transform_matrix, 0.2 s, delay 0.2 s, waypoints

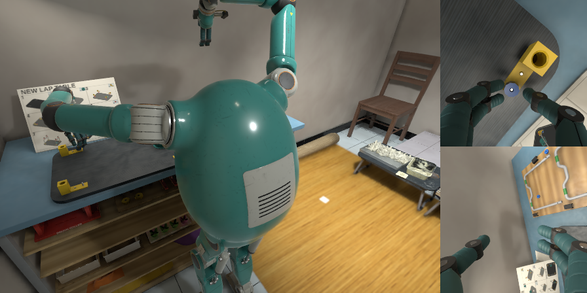R 397 -127 1340, 75 -24 -62, -59 18 -79, 69, tips 0 -44 145, 12 43 147, -12 43 147. L 585 452 898, -1 8 -100, 86 50 3, 26, tips 0 22 145, 12 -21 146, -12 -21 146. Base. Camera -548 377 1466, 72 -44 -54, -53 -85 -1
right matrix: -0.295 -0.593 0.749 0.397 -0.955 0.178 -0.235 -0.127 0.006 -0.785 -0.619 1.340; gripper: 0.069; thumb: 0.000 -0.044 0.145; index: 0.012 0.043 0.147; middle: -0.012 0.043 0.147
left matrix: -0.504 0.864 -0.011 0.585 0.861 0.503 0.079 0.452 0.074 0.030 -0.997 0.898; gripper: 0.026; thumb: 0.000 0.022 0.145; index: 0.012 -0.021 0.146; middle: -0.012 -0.021 0.146
base: 0.000 0.000 0.000

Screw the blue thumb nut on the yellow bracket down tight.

right matrix: -0.297 -0.597 0.745 0.396 -0.955 0.179 -0.238 -0.127 0.009 -0.782 -0.623 1.340; gripper: 0.070; index: 0.012 0.043 0.146; middle: -0.012 0.043 0.146
left matrix: -0.986 0.167 -0.005 0.583 0.167 0.983 0.077 0.453 0.018 0.076 -0.997 0.899; index: 0.012 -0.022 0.146
